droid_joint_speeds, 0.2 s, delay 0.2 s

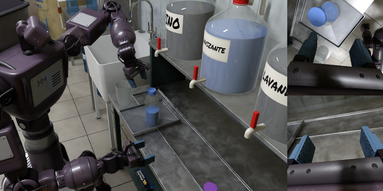R joints 18 7 -38 88 -103 5 -66, 560 92 841, 68 73 0, 73 -68 1, 94. L joints 34 102 -37 144 -110 71 -142, 409 368 1035, 28 13 -95, -39 -89 -23, 68. Torso joints 241. Camera 900 -768 1750, -32 78 -55, 93 37 -1

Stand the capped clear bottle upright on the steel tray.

done
